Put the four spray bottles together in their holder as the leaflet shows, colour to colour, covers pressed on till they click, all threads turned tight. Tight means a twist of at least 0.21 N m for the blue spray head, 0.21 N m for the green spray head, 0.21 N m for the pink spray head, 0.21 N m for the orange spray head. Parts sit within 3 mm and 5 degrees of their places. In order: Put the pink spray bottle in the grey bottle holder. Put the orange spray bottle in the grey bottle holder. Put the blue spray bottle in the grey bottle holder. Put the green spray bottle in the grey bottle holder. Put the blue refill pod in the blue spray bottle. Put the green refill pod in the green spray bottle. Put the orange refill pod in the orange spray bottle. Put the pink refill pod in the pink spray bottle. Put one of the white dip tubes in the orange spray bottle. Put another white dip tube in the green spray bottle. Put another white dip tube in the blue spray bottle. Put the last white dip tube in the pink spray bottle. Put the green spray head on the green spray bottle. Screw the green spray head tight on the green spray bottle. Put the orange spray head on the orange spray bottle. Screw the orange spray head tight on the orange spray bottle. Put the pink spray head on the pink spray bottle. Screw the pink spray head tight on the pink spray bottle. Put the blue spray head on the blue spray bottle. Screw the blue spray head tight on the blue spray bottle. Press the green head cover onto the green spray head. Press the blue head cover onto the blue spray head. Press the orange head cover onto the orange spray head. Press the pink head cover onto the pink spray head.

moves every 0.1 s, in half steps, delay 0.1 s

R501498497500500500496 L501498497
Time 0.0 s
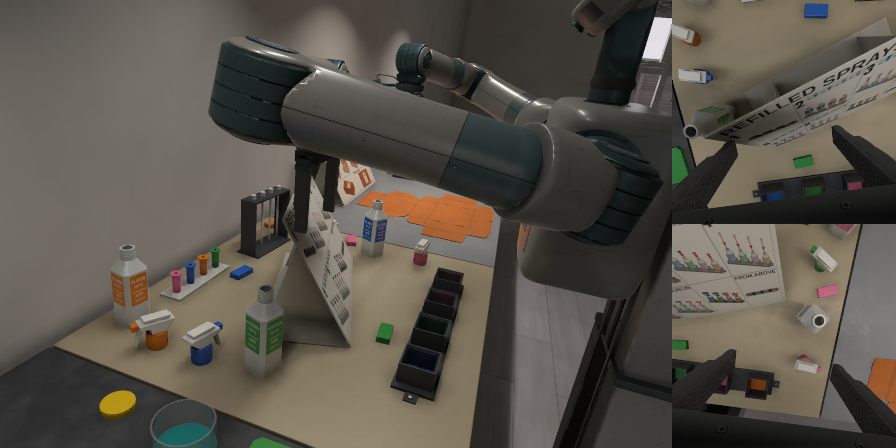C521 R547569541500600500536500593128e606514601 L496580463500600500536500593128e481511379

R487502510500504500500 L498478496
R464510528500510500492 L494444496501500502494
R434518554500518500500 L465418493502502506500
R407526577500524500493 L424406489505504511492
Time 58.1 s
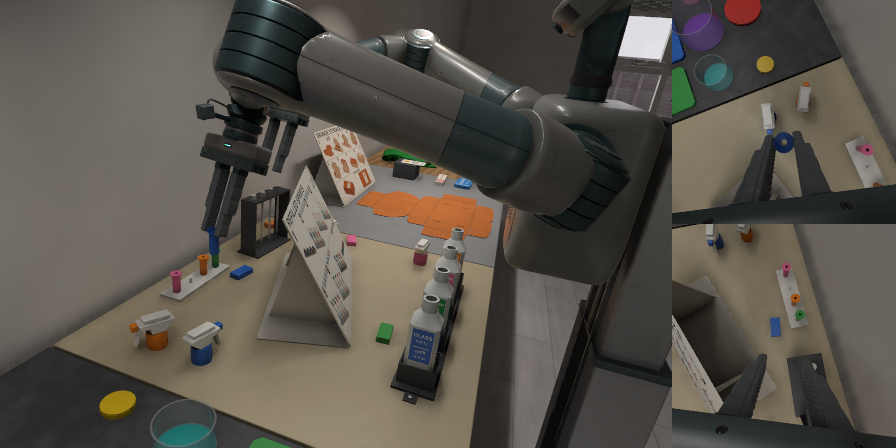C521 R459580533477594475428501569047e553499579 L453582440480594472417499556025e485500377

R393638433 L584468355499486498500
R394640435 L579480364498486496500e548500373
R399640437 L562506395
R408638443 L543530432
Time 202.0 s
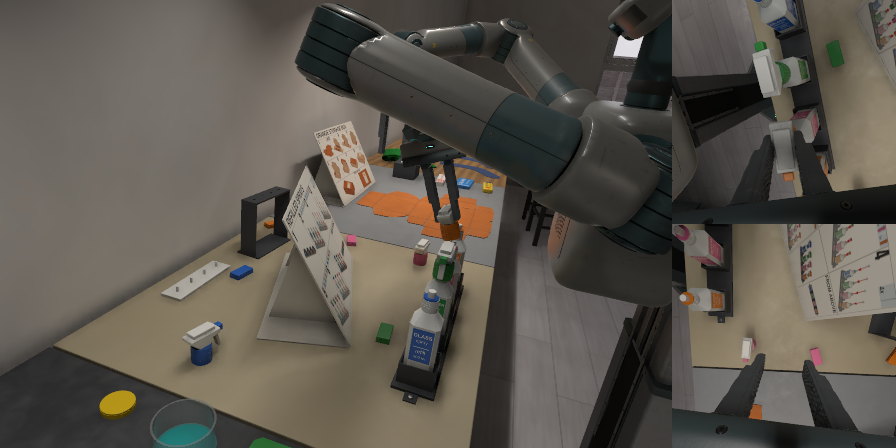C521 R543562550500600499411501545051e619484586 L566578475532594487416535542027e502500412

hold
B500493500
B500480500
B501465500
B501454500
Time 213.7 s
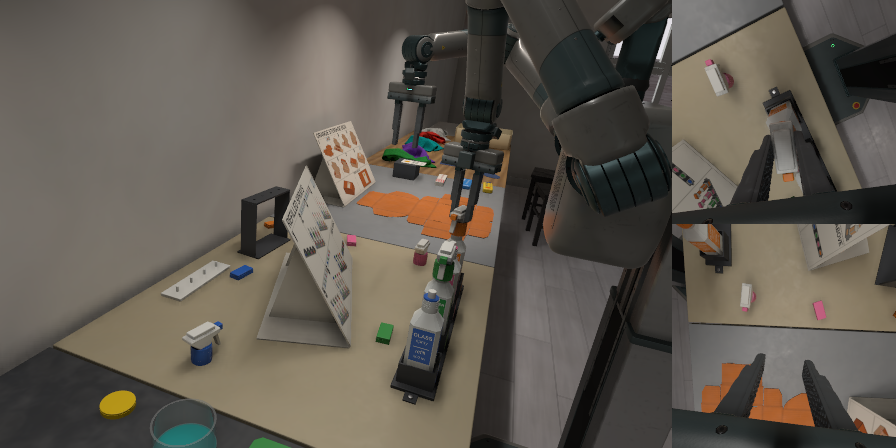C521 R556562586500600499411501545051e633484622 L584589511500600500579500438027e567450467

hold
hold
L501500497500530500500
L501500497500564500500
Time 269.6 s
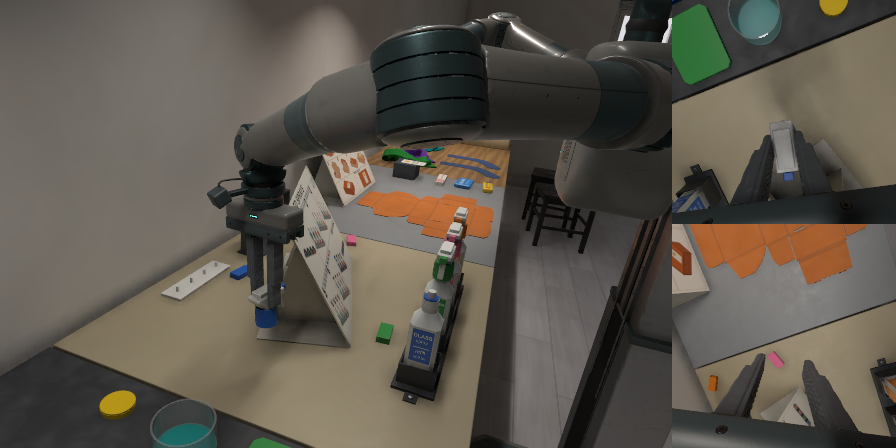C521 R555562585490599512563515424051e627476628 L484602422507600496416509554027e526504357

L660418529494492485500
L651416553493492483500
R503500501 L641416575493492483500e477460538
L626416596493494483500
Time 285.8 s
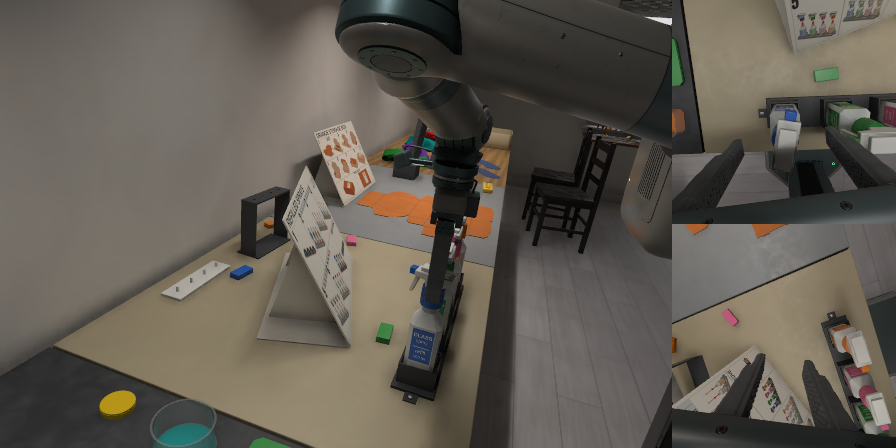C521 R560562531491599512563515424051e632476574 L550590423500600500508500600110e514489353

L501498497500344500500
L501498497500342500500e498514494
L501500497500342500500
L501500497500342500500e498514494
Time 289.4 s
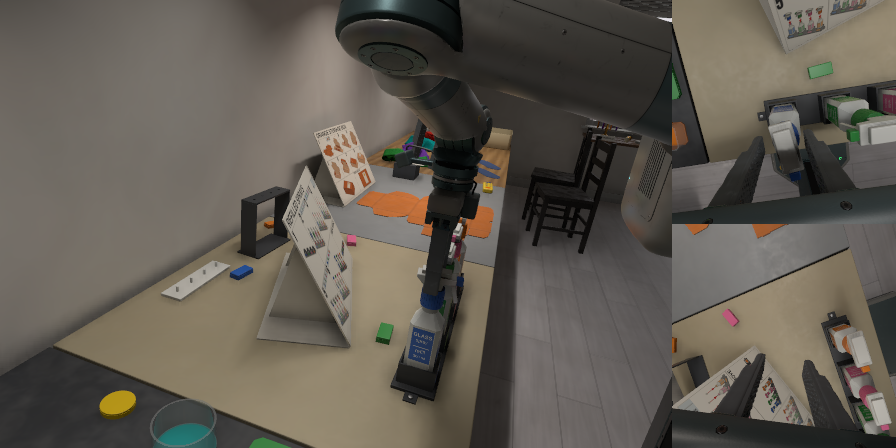C521 R560562531491599512563515424051e632476574 L550590423500600501547499588062e514488353

L501500497498510501540
L501500497500486500540
L502498499500454500519
L504498498500416500500e499506498
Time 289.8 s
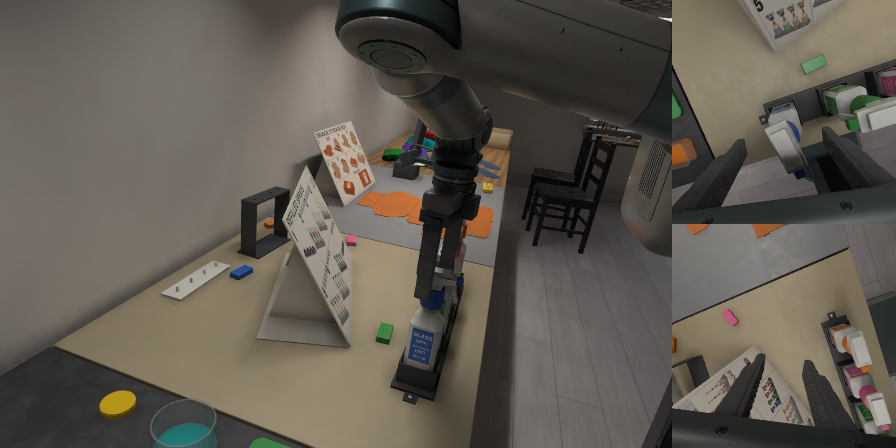C521 R560562531491599512563515424051e632476574 L550590423500600500550500587107e514489354

L504498498500382500500
L501498497500360500500e499510494
L501498497500350500500
L501498497500344500500e499512492
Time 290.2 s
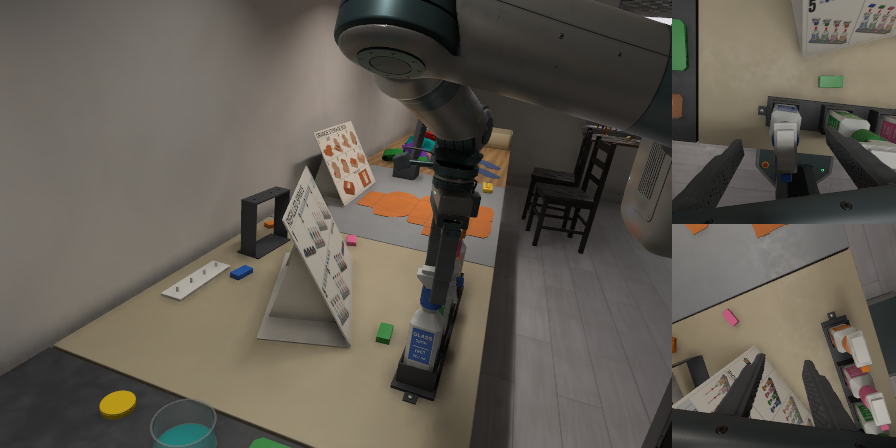C521 R560562531491599512563515424051e632476574 L550590423500600500492500600111e514490353

L501500497500342500500
L501500497500342500500e498514496
L502500499500342500500
L502498499500342500500e498514496
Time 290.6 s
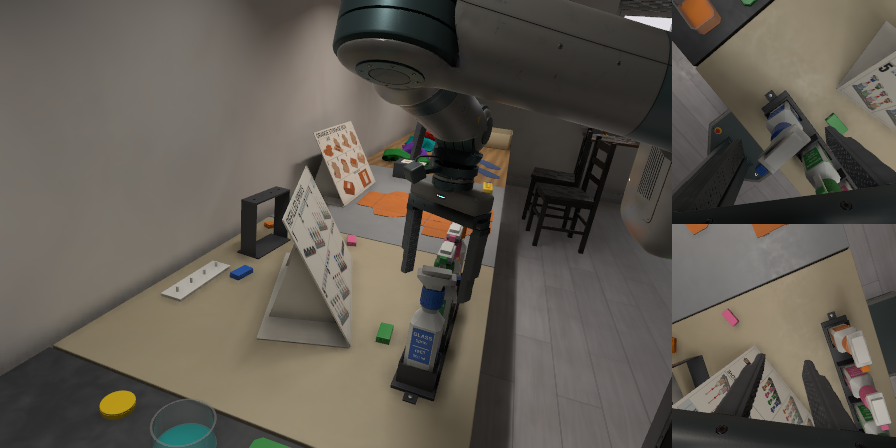C521 R560562531491599512563515424051e632476574 L550590423500600500421500562111e513492352

L504498498500342500500
L501498497501342502500e498514496
L503498497501342502500
L501500497500346500475e499514498
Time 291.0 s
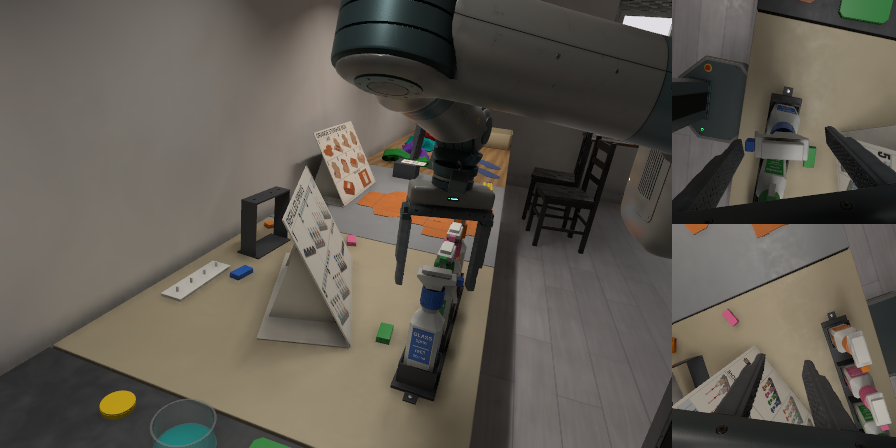C521 R560562531491599512563515424051e632476574 L550590423500600500402500483111e513494352

L502500499500362500500
L502498499500386500460
L502498499500424500460
L503498497500458500460
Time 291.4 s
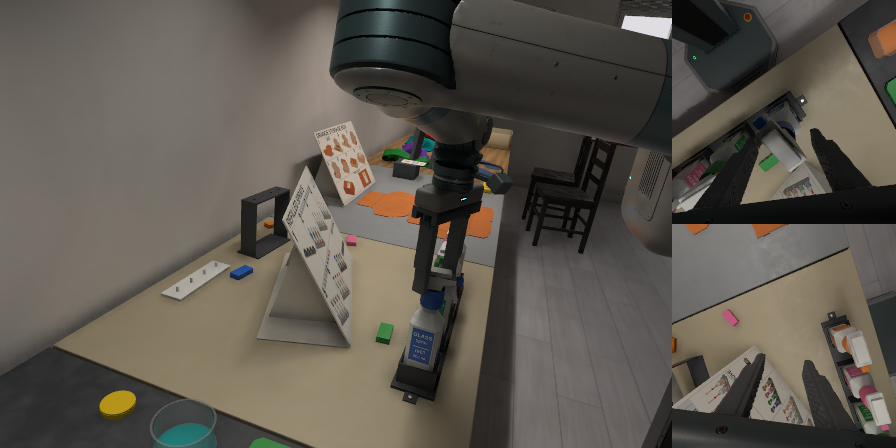C521 R560562531491599512563515424051e632476574 L550590423500600500437500422055e513496351

L501500497500482500460
L501500497500494500471
hold
hold
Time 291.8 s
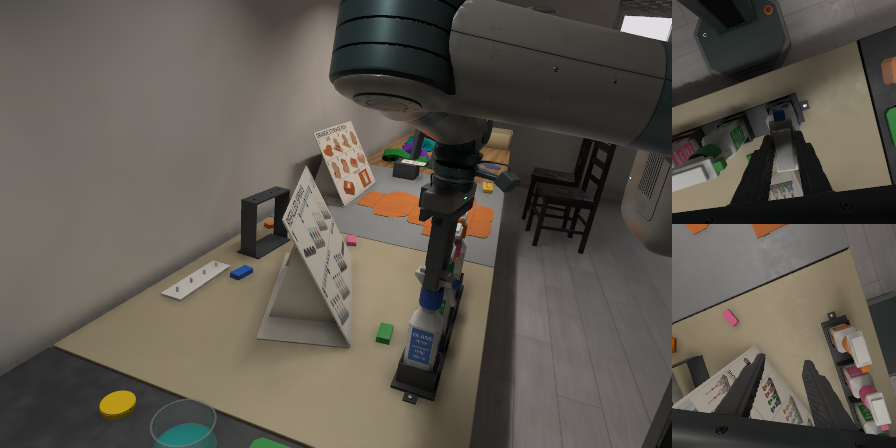C521 R560562531491599512563515424051e632476574 L550590423500600500447500415027e513497351

hold
L501500497500528500500
L501500497500560500500e501492502
L501500497500600500500
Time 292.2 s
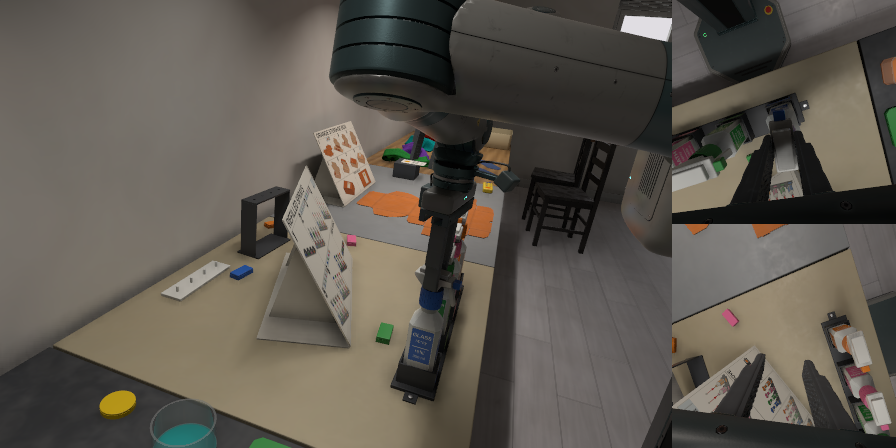C521 R560562531491599512563515424051e632476574 L550590423500600500442500418027e513496351

L501500497501628502500e502484504
L504500498501646502500
L503500497500654500500e501484508
L501500497500658500500
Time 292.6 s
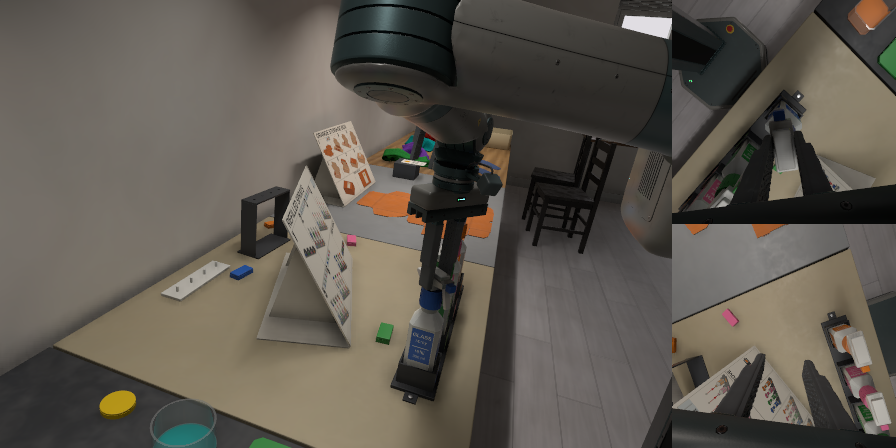C521 R560562531491599512563515424051e632476574 L550590423500600500405500470027e513494352

L501500497500658500500
L501500497498658501500e501486506
L501500497498658501500
L503500497498658501500e501482508
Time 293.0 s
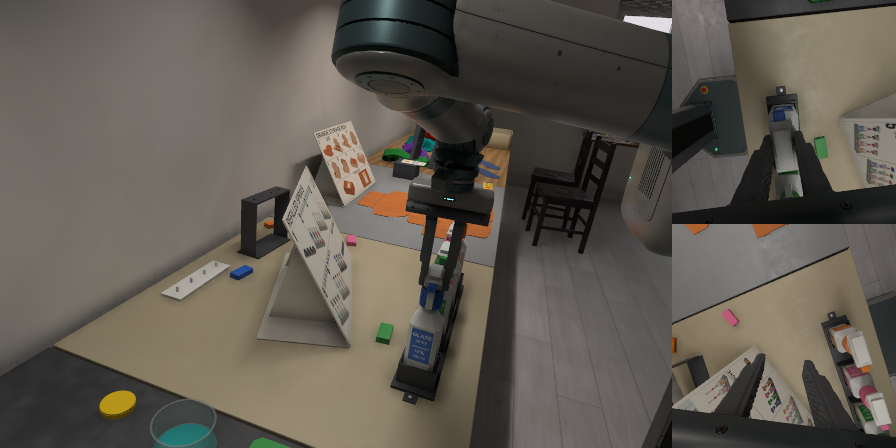C521 R560562531491599512563515424051e632476574 L550590423500600501414499551027e513492352

L501500497498658501500
L502500495498658501500e502482510
L500500496498658501500
L500500496498650501500e502484514
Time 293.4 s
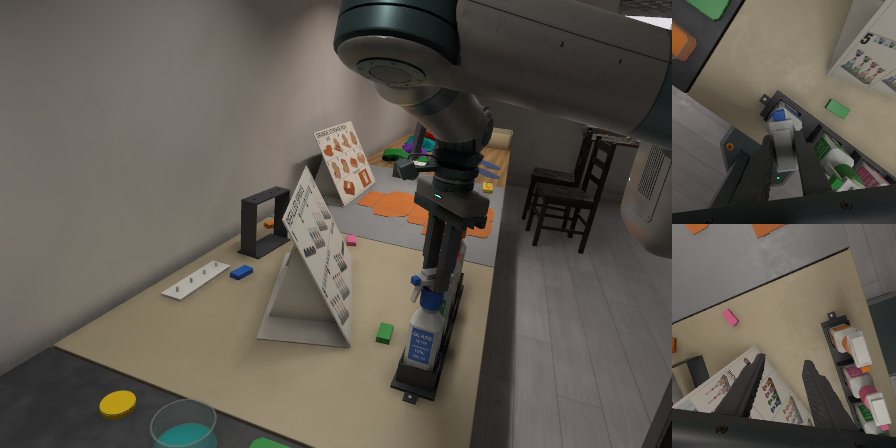C521 R560562531491599512563515424051e632476574 L550590423500600501480499598027e514490352

L500500496498632501500
L500500496498602501535
L500500496498564501500
hold
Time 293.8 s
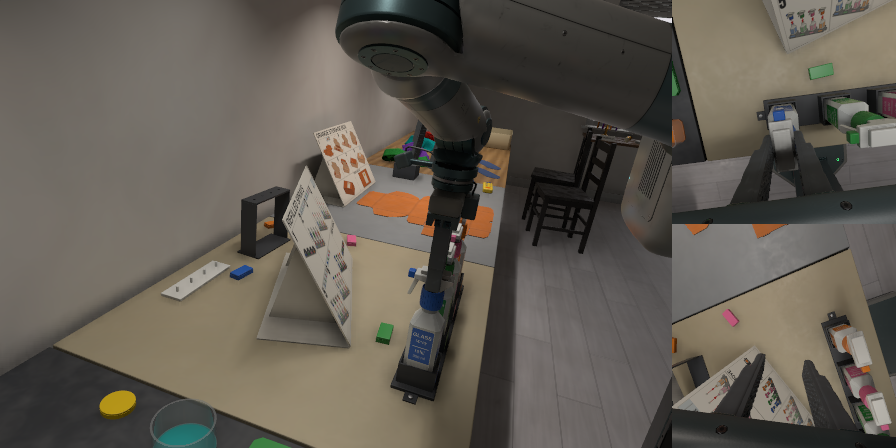C521 R560562531490599512563515424051e632476574 L550590423501600501545499589047e514489353

hold
L504498498499490503540
L504498498499460503540
L504498498500424500519e501504502
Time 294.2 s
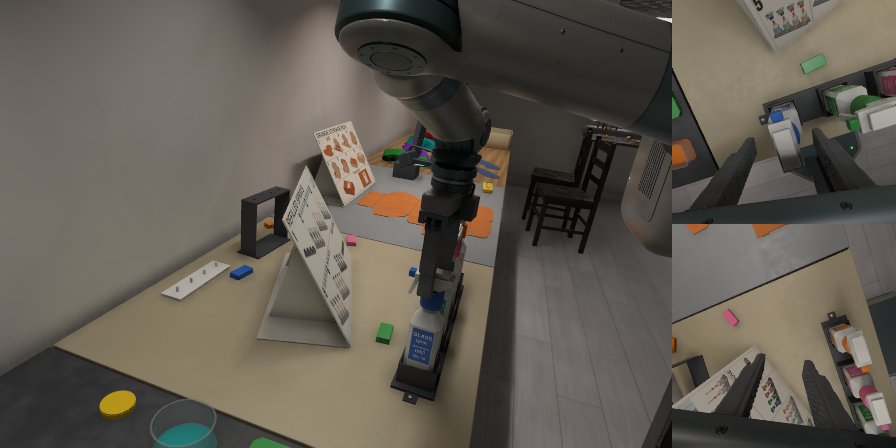C521 R560562531491599512563515424051e632476574 L550590423500600500550500586102e514489354

L502498499500388500500
L502498499500364500500
L501498497500352500500e499514492
L501500497500346500500
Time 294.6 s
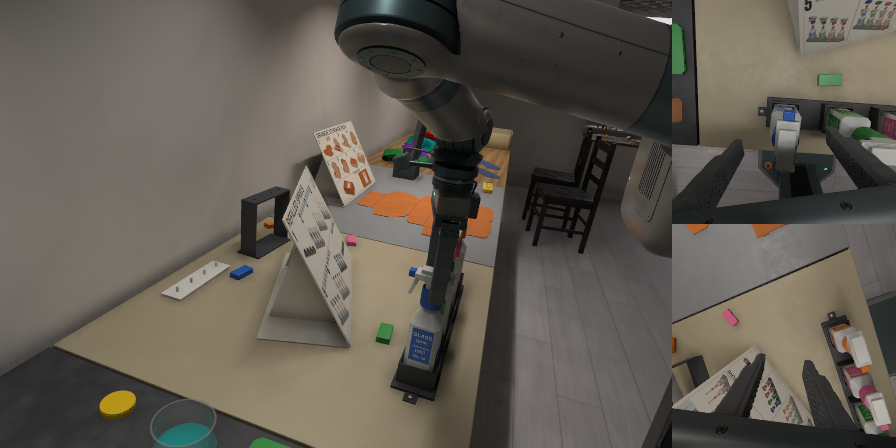C521 R560562531491599512563515424051e632476574 L550590423500600500496500600110e514490354

L501498497500344500500e499514492
L501498497500342500500
L502498499500342500500e498514494
L504500498500342500500
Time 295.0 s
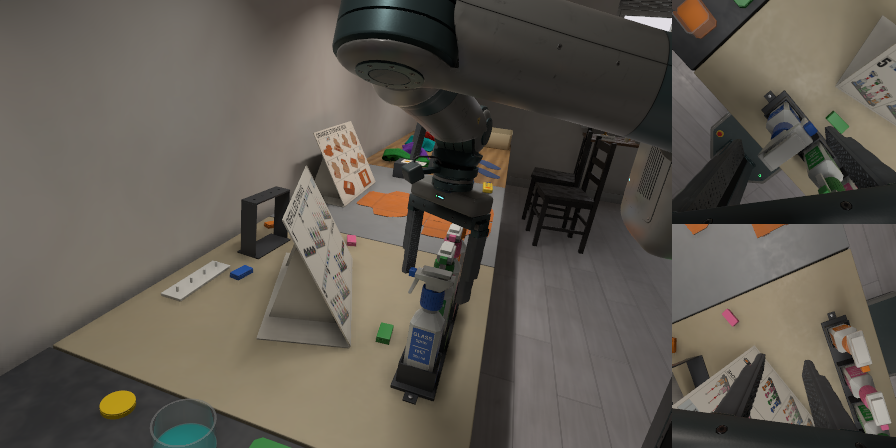C521 R560562531491599512563515424051e632476574 L550590423500600500424500565110e513492352

L502500499501342502500e497514499
L501500497501342502500
L501498497501342502500e498514496
L503498497500342500475
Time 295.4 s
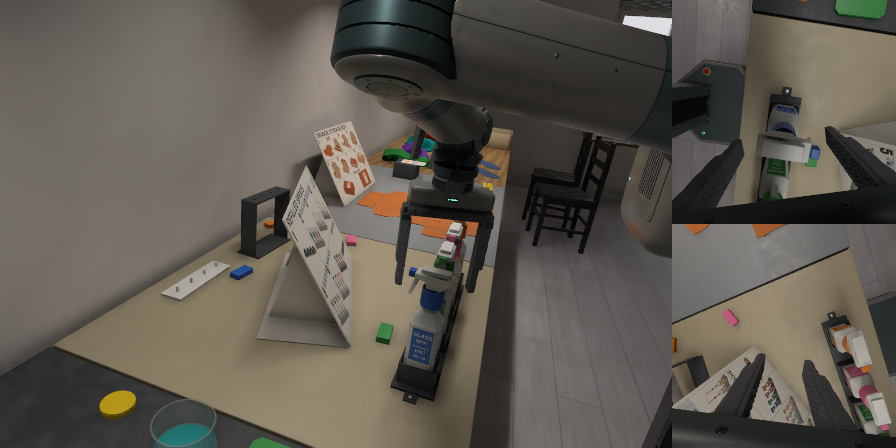C521 R560562531490599512563515424051e632476574 L550590423500600500401500487110e513495352

L501498497500358500500e499512494
L501498497500378500460
L502500499500416500460
L502498499500452500460
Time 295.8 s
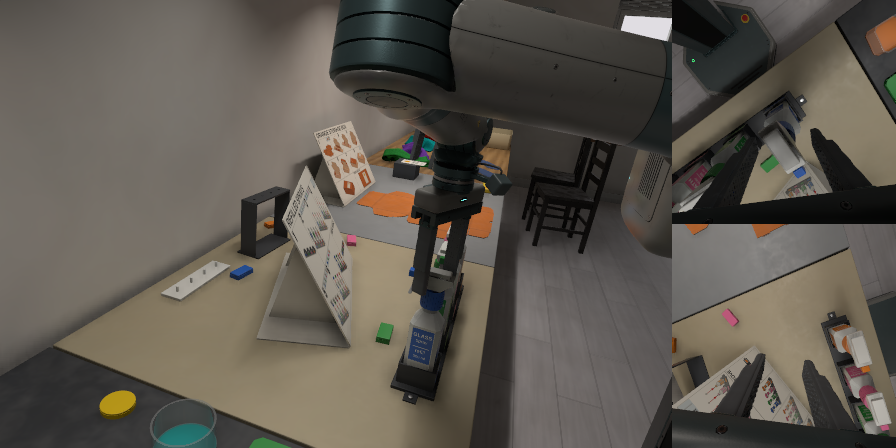C521 R560562531491599512563515424051e632476574 L550590423500600500435500424056e513497351

L504500498500478500460
L501500497500492500470
hold
L501498497500502500500
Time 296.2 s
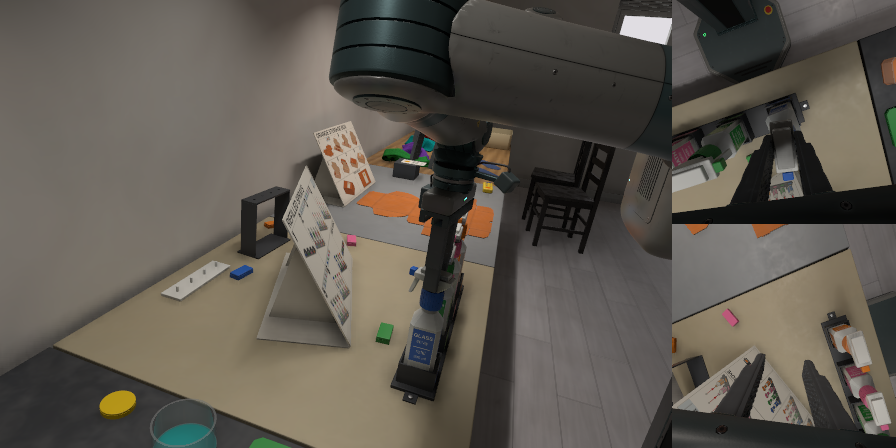C521 R560562531491599512563515424051e632476574 L550590423500600500447500415027e513497351

L501500497500522500500
L501500497501550502500e501492506
L502500499501588502500
L502500499501618502500
